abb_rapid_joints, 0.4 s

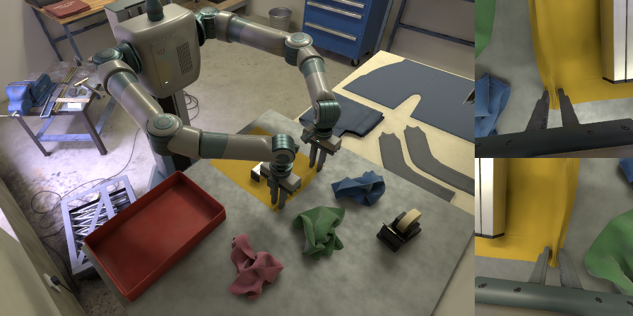R joints 86 12 -91 54 -92 86 -49, 774 -101 13, 0 0 -100, 100 1 0, 21. L joints 89 15 -97 57 -87 83 -48, 769 121 13, 1 0 -100, -100 -1 -1, 21. Torso joints 659. Base. Camera 1134 -585 887, -51 45 -73, 70 71 -5
T_ROB_R: MoveAbsJ [86.3,12.3,-90.8,53.7,-92.4,86.2,-49.3], vmax, fine, tool0;
T_ROB_R: g_MoveTo 21.2;
T_ROB_L: MoveAbsJ [89.1,15.0,-97.4,56.9,-86.8,82.6,-47.5], vmax, fine, tool0;
T_ROB_L: g_MoveTo 20.9;
Set_torso [659.2];
Set_base [0.0,0.0,0.0];

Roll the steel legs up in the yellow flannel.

T_ROB_R: MoveAbsJ [86.1,13.1,-90.9,55.7,-92.5,86.0,-48.1], vmax, fine, tool0;
T_ROB_R: g_MoveTo 12.2;
T_ROB_L: MoveAbsJ [88.9,15.8,-97.6,58.8,-87.1,82.2,-46.6], vmax, fine, tool0;
T_ROB_L: g_MoveTo 12.9;
Set_base [0.2,0.0,0.0];
